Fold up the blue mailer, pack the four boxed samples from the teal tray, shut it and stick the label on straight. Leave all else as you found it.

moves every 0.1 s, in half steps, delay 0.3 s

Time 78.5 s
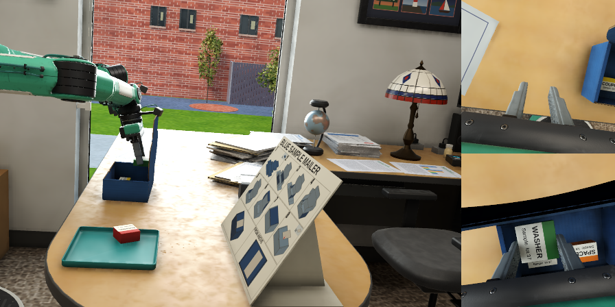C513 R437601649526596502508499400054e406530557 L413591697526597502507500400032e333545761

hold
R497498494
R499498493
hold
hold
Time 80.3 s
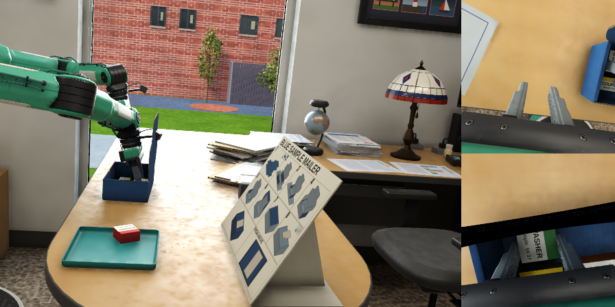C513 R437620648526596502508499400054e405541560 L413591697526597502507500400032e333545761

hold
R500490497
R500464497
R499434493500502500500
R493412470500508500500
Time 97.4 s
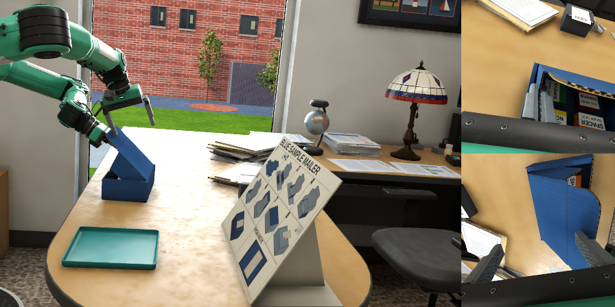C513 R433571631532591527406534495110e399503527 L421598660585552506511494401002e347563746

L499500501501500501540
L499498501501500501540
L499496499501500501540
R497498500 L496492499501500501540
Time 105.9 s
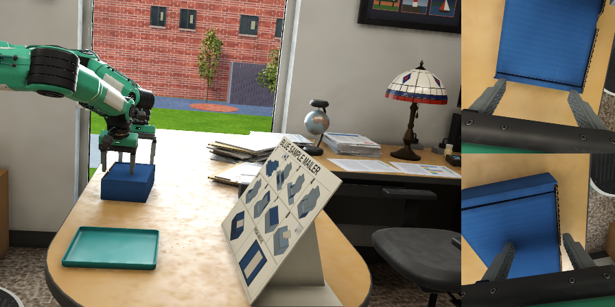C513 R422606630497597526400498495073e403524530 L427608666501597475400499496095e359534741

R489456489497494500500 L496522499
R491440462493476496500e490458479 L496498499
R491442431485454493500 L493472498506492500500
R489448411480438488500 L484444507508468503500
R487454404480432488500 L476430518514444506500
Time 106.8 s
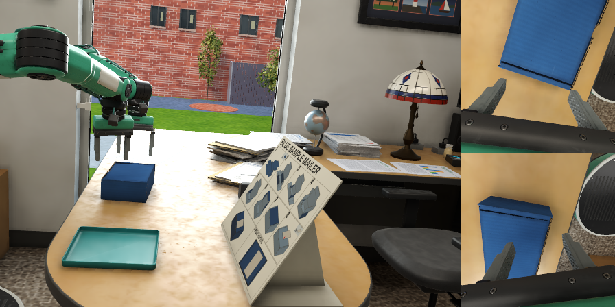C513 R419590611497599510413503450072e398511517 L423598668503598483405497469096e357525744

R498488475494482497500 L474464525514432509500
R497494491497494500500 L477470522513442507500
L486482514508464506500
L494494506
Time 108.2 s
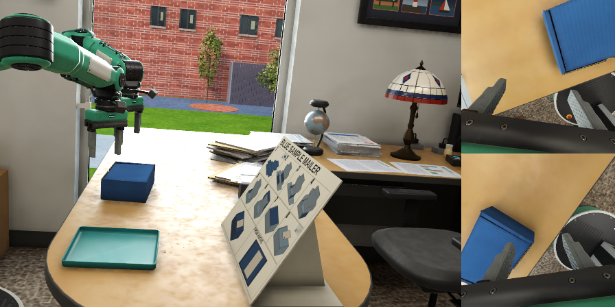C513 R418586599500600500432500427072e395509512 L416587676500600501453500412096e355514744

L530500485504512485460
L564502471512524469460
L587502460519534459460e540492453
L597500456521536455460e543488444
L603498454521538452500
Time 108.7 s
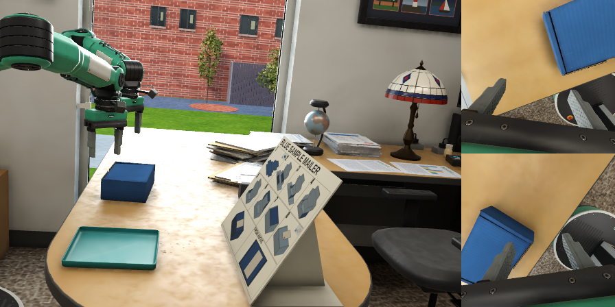C513 R418586599500600500432500427072e395508512 L420587674507600502448506415086e357514741

L603498454519538451500
L601496452519540451500
L600496451522540451500e533516451
L598496449522538451500e532516450
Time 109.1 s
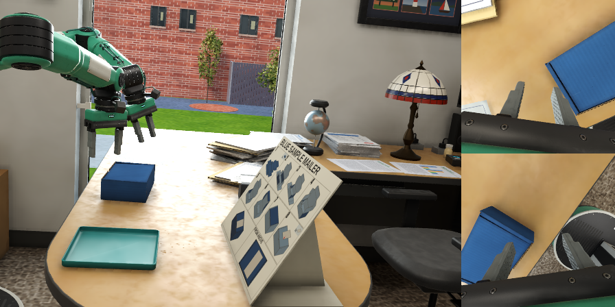C513 R418586599500600500432500427072e395508512 L441587666538592511435535433035e366513731

L598494449519538451500e530524451
L597492448519540451500
L597494448519540451500
L596494446519538451500
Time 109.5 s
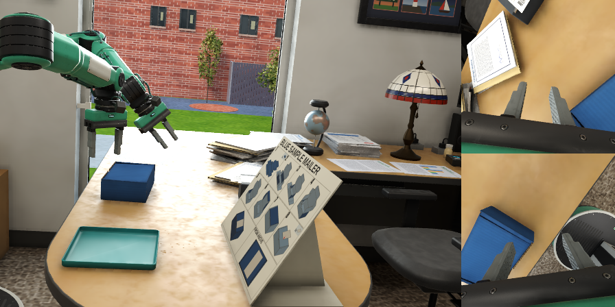C513 R418586599500600500432500427072e395508512 L462587656569572508437565459035e372516721

L594498448521538452500
Re501502501 L590518449519534456500e521586444
L583542456515530463500e518600435
L561564471509518478500
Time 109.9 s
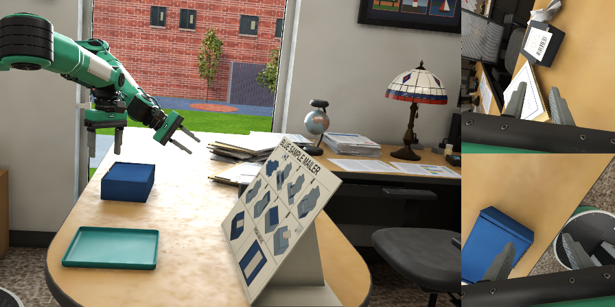C513 R418586599500600500432500427072e395508512 L483586645589545494455588485035e377527712

L540572487504508490500
L523564495
L514546497
L506524500
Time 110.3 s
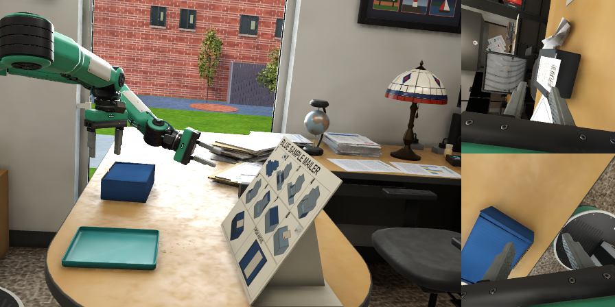C513 R418586599500600500432500427072e395508512 L499596637595527481473596500035e380545700

hold
hold
hold
L499498501
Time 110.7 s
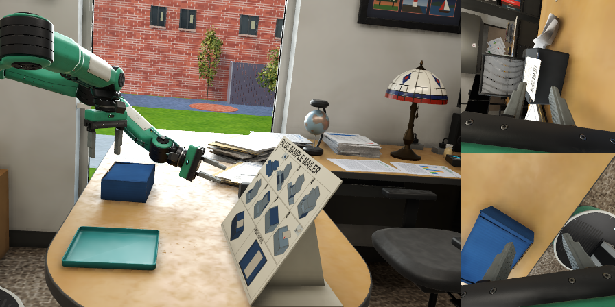C513 R418586599500600500432500427072e395508512 L502604636595526481473596500035e379552696

L503498500
L524500493
L545502487499498499500
L550502485
L540500489
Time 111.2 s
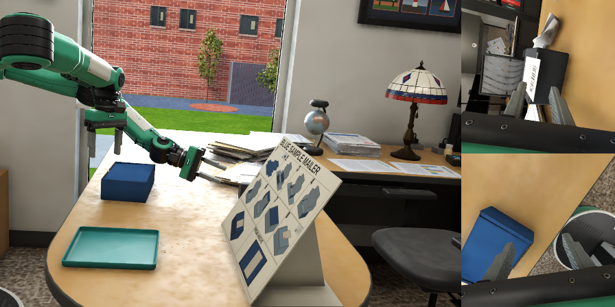C513 R418586599500600500432500427072e395508512 L503605636595526481473596500035e380553693

L520498497
L504496501
hold
hold
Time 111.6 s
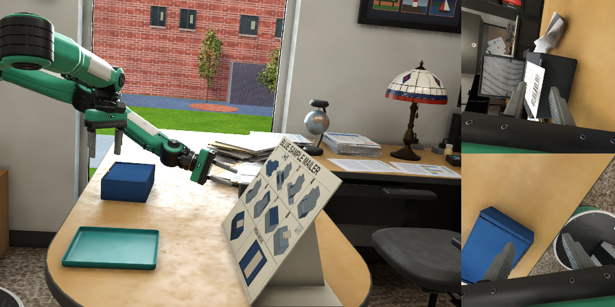C513 R418586599500600500432500427072e395508512 L513606633595525481474597499035e380558678

hold
hold
L493494501
L493492501
hold
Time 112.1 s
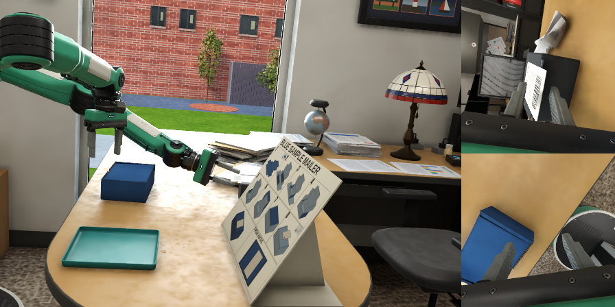C513 R418586599500600500432500427072e395508512 L514606634595525481474597499035e380558677

hold
hold
R499496501500500500460 L496494501500500500465
R499494501500500500460 L496492501
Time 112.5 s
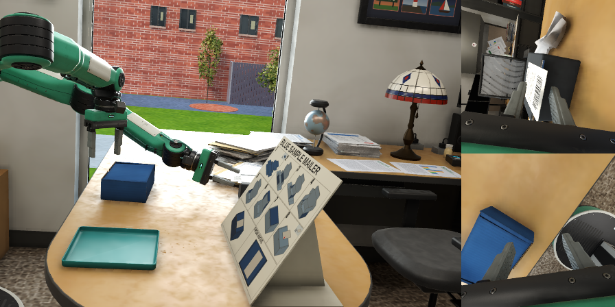C513 R418586599500600500432500427072e395508512 L513605634595525482474597499035e380557678

R499494501499500499460
R497496500499500499460 L494492503
R496500501500500500471 L490488501
R497502503 L484482504
L479476504
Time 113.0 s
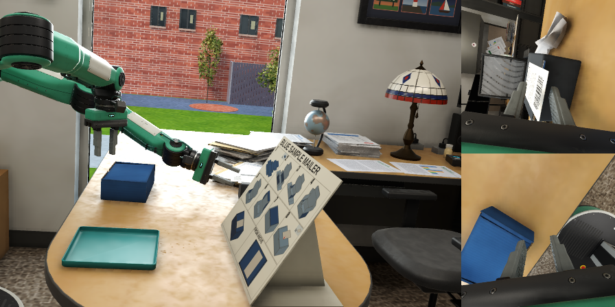C513 R418585599500600499432500427020e395508512 L513605634595526482474597500030e380557679

L473468507e505468543
L466454508e505454551
L456440509e502442562
L449418508e498426566
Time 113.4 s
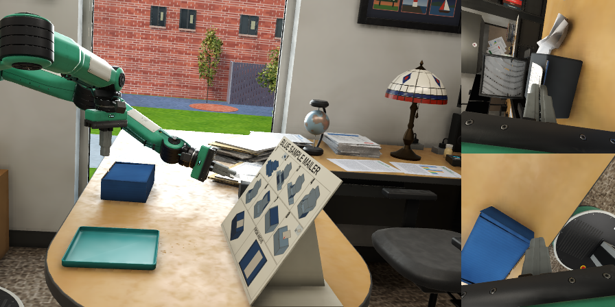C513 R418586599500600500432500427000e395508512 L510601634595526482474597499000e381552687

R497500500 L442406506e492418566
L419424503e486434569
L395460501e480456569
L381486498e478476566
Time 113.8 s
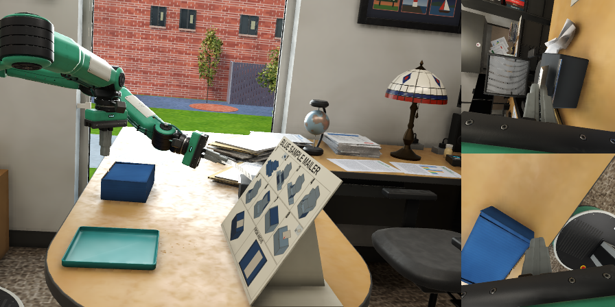C513 R418586599500600500432500427000e395508512 L501588636595525482474597500000e380536702

R499498501 L380494497e478490558
Re501502504 L378500495e478496549
L378498495e480496542
L376500495e480502539
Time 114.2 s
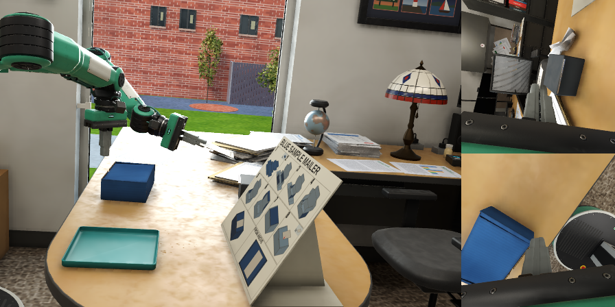C513 R418586599500600500432500427000e395508512 L479580636595526482474597500000e375529716

L377498497e483504531
L378500495e485504525
L378500495e487510521
L377502494e491516517
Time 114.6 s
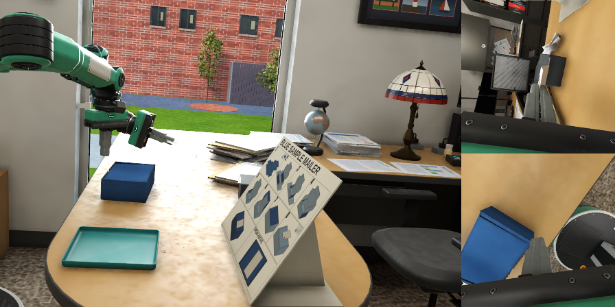C513 R418586599500600500432500427000e395508512 L454580635595526482474596500000e371528725

R503500503501500499500 L378502495e493520510
R530502510509510497500 L380504494e497524503
R559506518514520495500 L390512493e503528492
R580508523518526493500 L445538489e509538480
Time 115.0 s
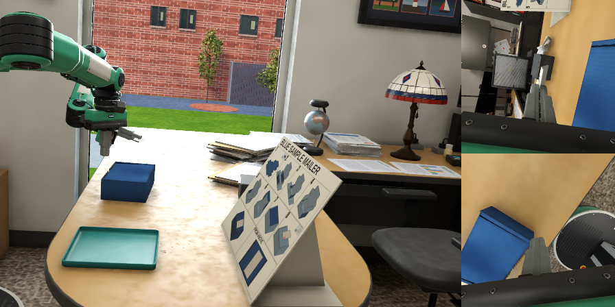C513 R418586599500600500432500427000e395508512 L429580634595526482474596500000e368530730

R584508524520526495500 L504558487501498499500e512544478
R573508521517522495500 L534558489e509542478
R554504515514518495500 L533540491e506526486
R525500509 L517520495e503512494
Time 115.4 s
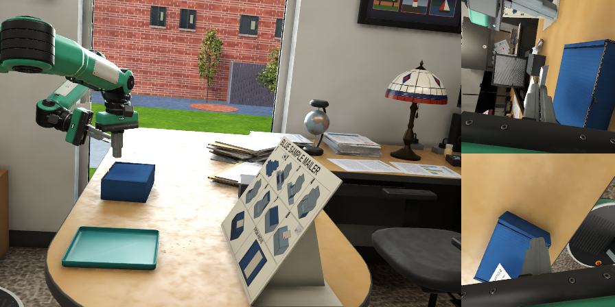C513 R431587603504599510422509438000e396512513 L412586632595526482474597500000e369537727

R507496502503504497500 Le501502496
R499496501
hold
hold
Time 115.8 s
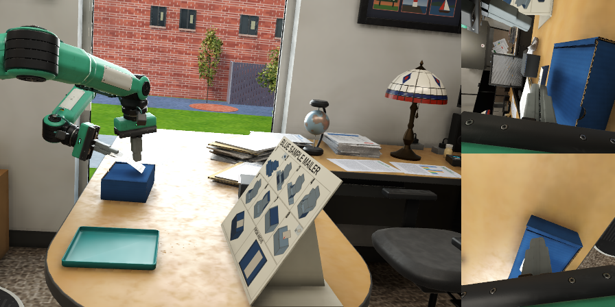C513 R441589605507598517417515447000e397514514 L418593631595525483474597500000e370540725

hold
L500500500
hold
L500500500
hold
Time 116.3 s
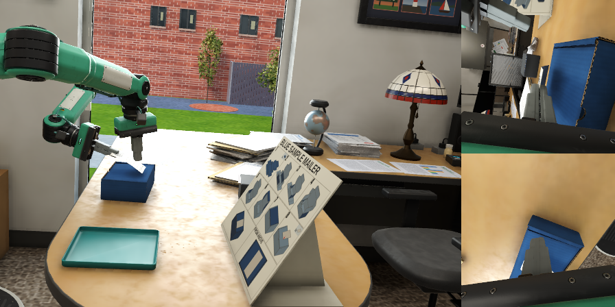C513 R441589605508598517417516447000e397514514 L418593631595525483474597500000e370540725

hold
hold
R498504518 L496510499
R497512540 L494522494
R495520558 L496532496
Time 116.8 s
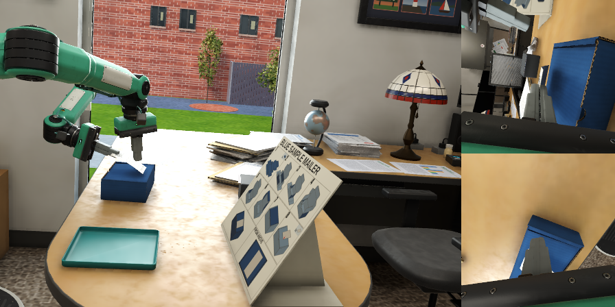C513 R441588605508598517417516447000e397514514 L419593631595525483474597500000e370540725

R493524568 L499532499499500499500
R493526573 L497532500e500520494
R493526573 L497528500e502514493
R495530566 L497522500
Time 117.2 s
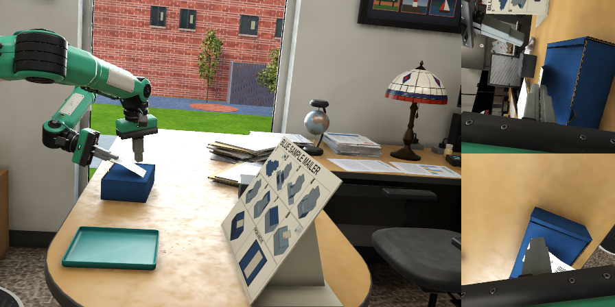C513 R440592616508598517417516447000e401516523 L418599630595525483474597500000e370545723

R495536558 L497516500
R495542538 L497508500
R497544520
R499536504
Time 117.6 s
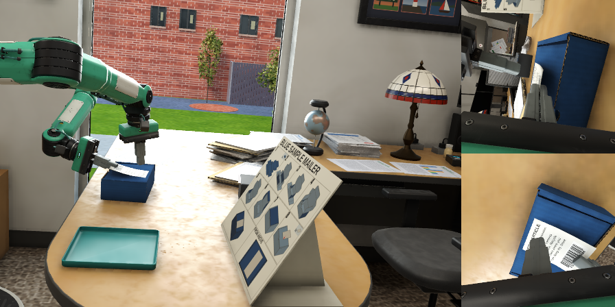C513 R439599630508598517417516447000e404520536 L418604630595525482475597499000e371548722

R497528500
R497516500e500506503
hold
hold
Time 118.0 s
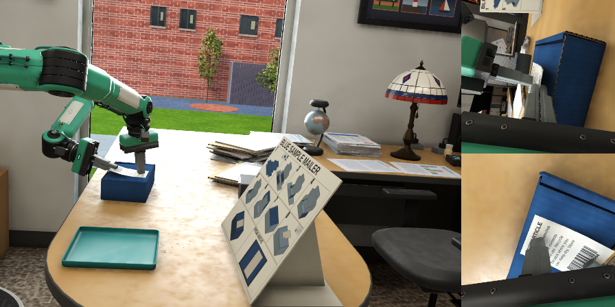C513 R439606633508598517417516447000e405524539 L418605630595525482475597499000e370548722

hold
L497494500500500500514
L497492500500500500512
L489492503
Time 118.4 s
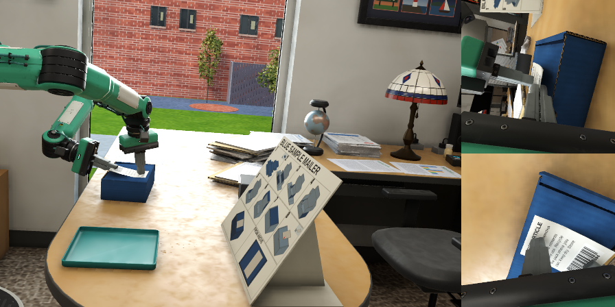C513 R439606633509598517417517447000e405524540 L418605630595525483475597499000e370549722

L480494505
L472496505
R497510500 L465496506e497500506
R494498500 L452486508e496498507
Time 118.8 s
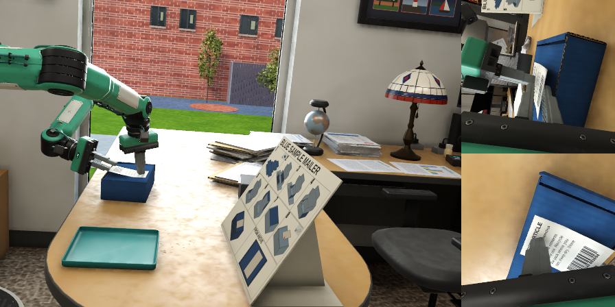C513 R439606633509598517417516447000e405524540 L416603630595525482475597499012e370548723

R486482500 L436474512e494496511
R462476498 L416464514e491500514
R441482496 L404458515
R449512496 L405460514e478532524
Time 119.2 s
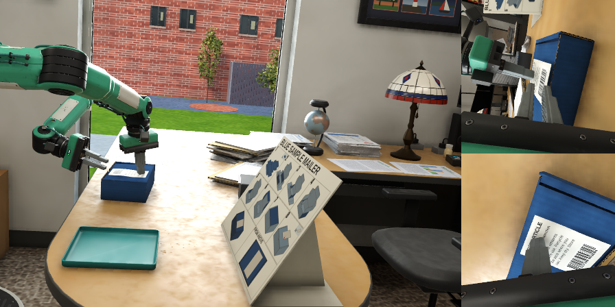C513 R438606633508598517417516447000e405523540 L406601632595525482474597499012e369548725

R476536498 L416466514e467554529
R493532501 L435476513e463560528
R497512500 L453480509e467550521
R494498500 L474490505e479532512
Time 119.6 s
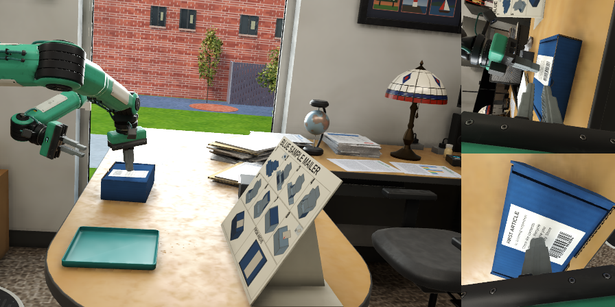C513 R430607632508598517417516447000e405522538 L387593635595525482474597499012e365554729

R486482500 L490496501
R462478498
R443484496
R452512496
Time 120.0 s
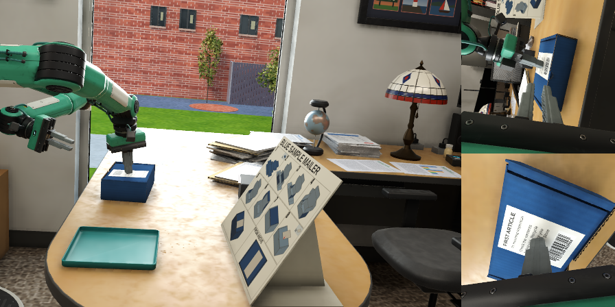C513 R429606632508598517417516447000e405521537 L381591637595525483474597499012e360561732

R475532500
R492530500
hold
hold
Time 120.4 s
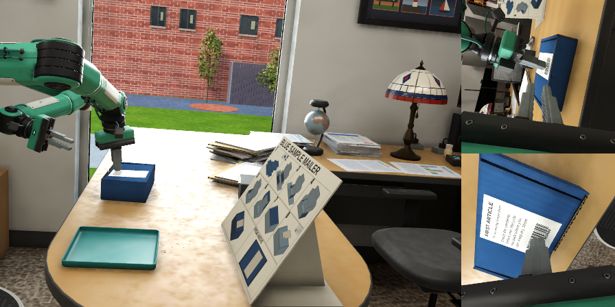C513 R420607632508598517417516447000e404521536 L381590637595525483475597499012e360561732

R497480497 L500500500500500500540
R497448491e495470489 L500498500500500500540
R496422467e487456460 L499496499500500500538
R490418438e477456427
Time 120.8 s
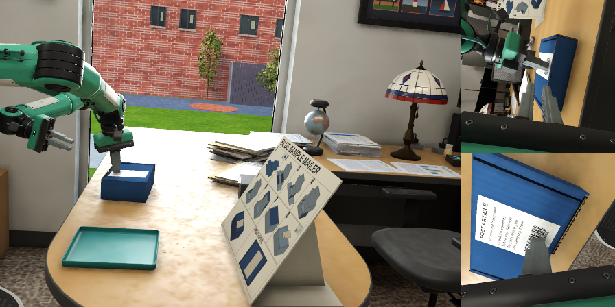C513 R420606632508598517417516447000e404521536 L381591637595525483475597499022e360561732

R489430411e469466408
R487444401501500501500e462474403 L499500499
R489454402
R490460412
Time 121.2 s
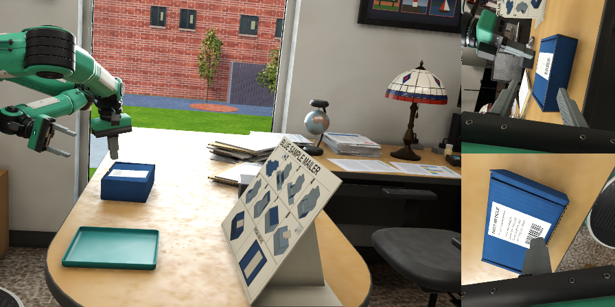C513 R419591621509598517417517447000e400512523 L381590637595525482474597499060e360561732

R491468431
R492476449
R495486474
R497494491
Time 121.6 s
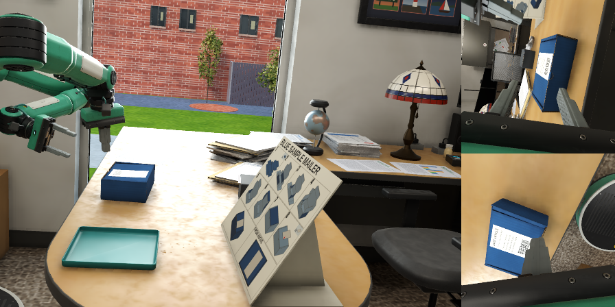C513 R417583602508598518417517447000e391509504 L381590636595525482474597499060e360561732

hold
hold
R497484500500502500540
R497470500500502500540
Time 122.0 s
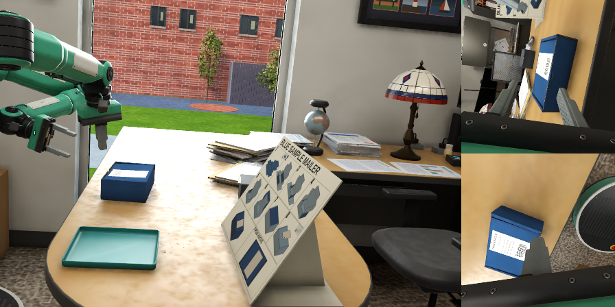C513 R417581599508598518417516447000e389509501 L381591637595525483474597499060e360561732

R499462501500500500540
R499466501500500500537
R500478500e497486503
hold
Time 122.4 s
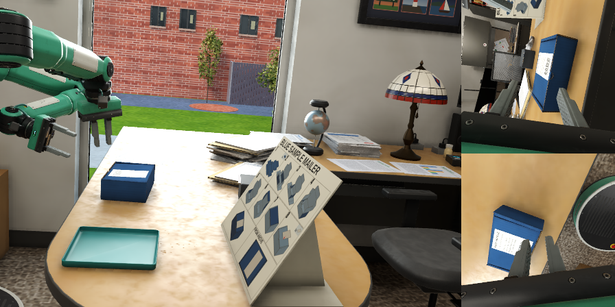C513 R417576599508598518416516448041e389507500 L381591637595525483474597499060e360561732

R497498500
hold
hold
hold
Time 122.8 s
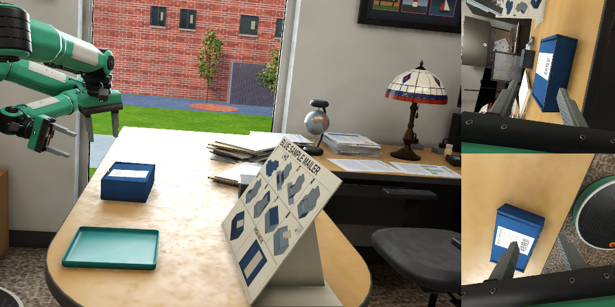C513 R417574599508598518416516448060e388505500 L381591637595525482474597499060e360561732

hold
hold
hold
hold
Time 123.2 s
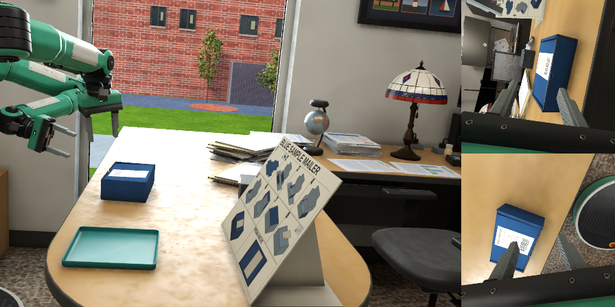C513 R417574599508598518416516448060e388505500 L381591637595525483474597499060e360561732

hold
hold
hold
hold
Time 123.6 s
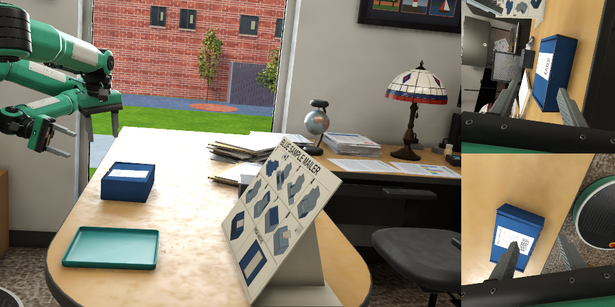C513 R417574599508598518416516448060e388505500 L381591637595525483474597499060e360561732

done
